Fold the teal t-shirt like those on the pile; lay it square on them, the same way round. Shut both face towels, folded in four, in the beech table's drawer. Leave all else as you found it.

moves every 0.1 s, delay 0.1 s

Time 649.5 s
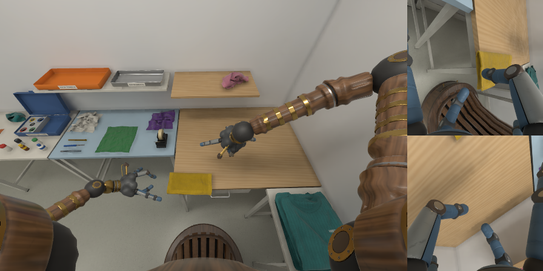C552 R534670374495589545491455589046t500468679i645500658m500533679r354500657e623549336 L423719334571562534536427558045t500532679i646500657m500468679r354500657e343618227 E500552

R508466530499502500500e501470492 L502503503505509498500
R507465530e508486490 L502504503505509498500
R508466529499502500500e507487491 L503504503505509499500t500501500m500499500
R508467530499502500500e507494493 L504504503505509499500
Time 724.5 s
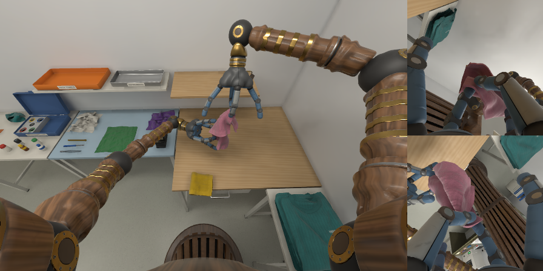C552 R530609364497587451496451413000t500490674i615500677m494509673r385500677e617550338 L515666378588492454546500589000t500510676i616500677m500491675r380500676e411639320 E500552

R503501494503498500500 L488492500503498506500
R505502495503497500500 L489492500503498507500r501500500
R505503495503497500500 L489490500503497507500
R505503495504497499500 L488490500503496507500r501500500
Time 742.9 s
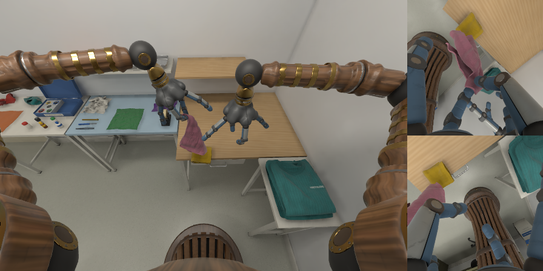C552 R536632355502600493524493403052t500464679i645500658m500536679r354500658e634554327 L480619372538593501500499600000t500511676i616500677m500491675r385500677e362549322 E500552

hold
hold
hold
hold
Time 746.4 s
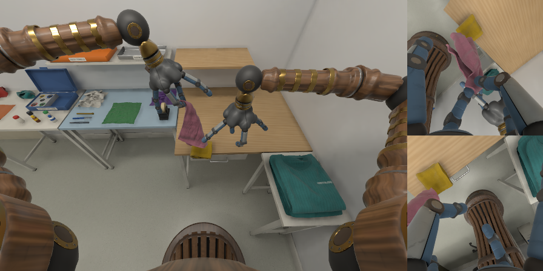C552 R536637355501600497523497403051t500465679i645500658m500535679r354500658e635557327 L479601373538593502496499600000t500511676i616500677m500491675r385500677e362540319 E500552

R500529497508502502500t500502499i499500501m500496498r501500500 L491497508500492500500
R500530497508502502500t500506498i497500503m500491497r504500504 L491497508501492500500
R499531498508502502500t500500501i500500499m500499500r499500499 L491498508501491500500
R499532499509502501500t500504499i498500502m500493498r502500502 L491498508500491500500
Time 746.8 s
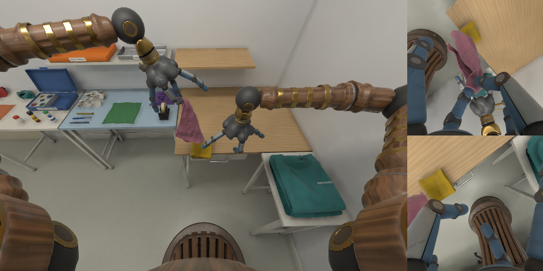C552 R536650355499600508520508402042t500468678i645500658m500530677r355500658e637565325 L475600378537593507484499599000t500511676i616500677m500491675r385500677e360538317 E500552

R499533498510502501500t500498501i502500498m500503502r499500499 L491497508500491500500
R499533498510502502500t500502499i501500499m500498499 L490497509500490500500
R499533498510502502500t500508497i497500502m500490496r498500498 L490497510500490500500
R499533498510502502500t500503501i502500498m500499501r496500496 L491497510501490500500
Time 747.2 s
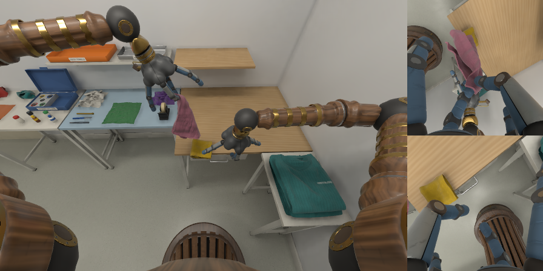C552 R535665355497598522516522404039t500469678i644500659m500528677r358500661e638575323 L471599382536593512470500595000t500511676i616500677m500491675r385500677e359535315 E500552

R498533498511502502500 L491498510501489501500
R498532498511503502500t500498501m500503502 L490498509500489501500
R499531498510503502500t500508496i502500498m500488495r498500498 L490498510500489500500
R499530499509502501500t500501500i504500497m500499500r495500496 L491498510501489500500
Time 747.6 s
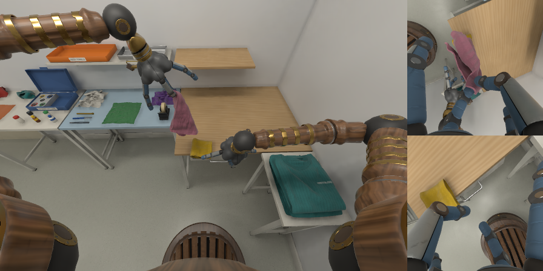C552 R534679356496593537512537408033t500473678i642500661m500525678r359500662e638589320 L466598387533593518455499589000t500511676i616500677m501491675r385500677e358532313 E500552

R498530500508501501500t500506498i501500499m500492496r498500498 L491498510501489500500
R497530500506501501500t500496503i505500496m500506504r494500495 L491498509500489500500
R497529501506502500500t500498501i502500498m500502502r496500496 L491499509500489500500
R498527502506502500500t500502499i498500502m500497499r498500498 L491499510500489500500
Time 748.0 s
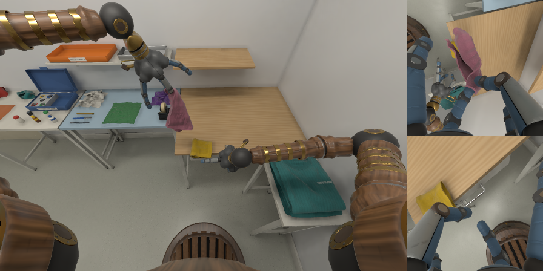C552 R533693356495588547509547412022t500478677i644500659m500519675r359500662e636601317 L462598392530593523441499580000t500511676i616500677m501491675r385500677e359529312 E500552

R497526502506501501500t500500501i501500499m500501501r497500497 L491499510500489500500
R497526502506501501500t500504499i501500499m500496498r498500498 L492498509501489500500
R497525502505501500500t500498502i503500497m500505503r495500495 L493498508501489500500e504498503
R497523503505501500500t500501500i502500498m500499500r495500496 L493498508500490501500e502506505
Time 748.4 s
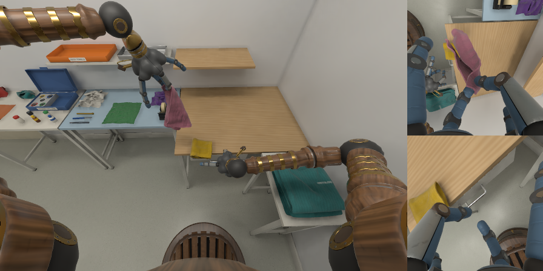C552 R532705358496584555507555417024t500477678i643500660m500520677r359500662e633611314 L458598398526593528428499569000t500511676i616500677m501491675r385500677e360525311 E500552

R496522504506501500500t500503498i499500500m500495498r498500498 L493499508500490500500e503506506
R496521504505501501500t500500501i505500496m500502501r497500497 L493499509501490500500
R497520503505501501500i505500496r495500496 L493498508501490500500
R497518503505501500500t500499502m500504503 L494498506500491500500e503505506
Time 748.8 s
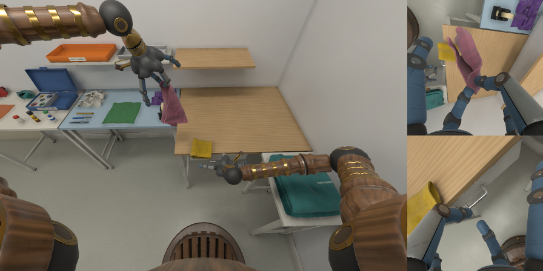C552 R530714360497579561505561421020t500479677i640500663m500518676r360500663e629619312 L454597402521593532418499557000t500511676i616500677m501491675r385500677e360525312 E500552

R497516503505501500500t500501499i503500497m500498499r494500495 L495499506500492500500e503507507
R497515504505501501500t500501500i501500499m500500501r495500496 L495500507500492501500e505502507
R497514504504501501500 L495499506500492501500
R497513504504501500500t500499501m500501501r499500498 L496499505500492500500
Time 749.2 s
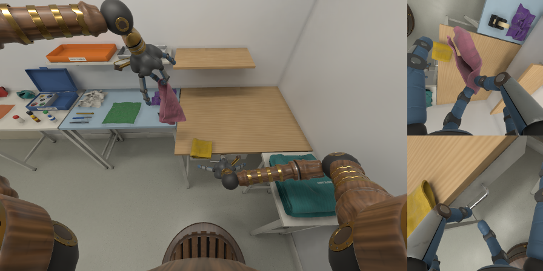C552 R529722363497575567503567426023t500478678i645500658m500521678r355500659e625626310 L451597406516593534411499546000t500511676i616500677m501491675r385500677e361526313 E500552

R497511503504501500500t500501500r499500498 L496499505501493500500e503503505
R497509502503501500500t500501500r498500498e494511495 L497499504501494500500e502508506
R498505501r495500496 L498499501500496500500e502506505
Rr495500496 Le502503504
